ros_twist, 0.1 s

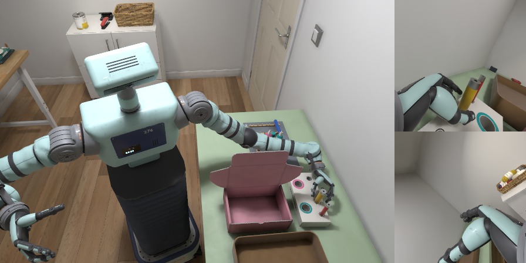R 414 -243 1268, 29 95 10, 96 -29 -2, 81, tips 13 -10 103, 18 89 104, 3 90 105. L 454 607 871, 53 -76 -39, -83 -56 -2, 27, tips 13 -12 105, 12 -66 105, 5 -37 61. Base. Camera 751 -40 1804, -65 26 -72, 39 92 -2

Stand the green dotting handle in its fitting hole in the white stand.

right_twist: {linear: {x: 0.000, y: 0.000, z: 0.000}, angular: {x: 0.00, y: 0.00, z: 0.00}}
right_gripper: {position: 0.081}
right_thumb: {thumb_x: 0.000, thumb_y: 0.000, thumb_z: 0.000}
right_index: {index_x: 0.000, index_y: 0.000, index_z: 0.000}
right_middle: {middle_x: 0.000, middle_y: 0.000, middle_z: 0.000}
left_twist: {linear: {x: 0.000, y: 0.004, z: 0.016}, angular: {x: 0.00, y: 0.00, z: 0.00}}
left_gripper: {position: 0.027}
left_thumb: {thumb_x: 0.000, thumb_y: 0.000, thumb_z: 0.000}
left_index: {index_x: 0.000, index_y: 0.000, index_z: 0.000}
left_middle: {middle_x: 0.000, middle_y: 0.000, middle_z: 0.000}
cmd_vel: {linear: {x: 0.000, y: 0.000}, angular: {z: 0.00}}
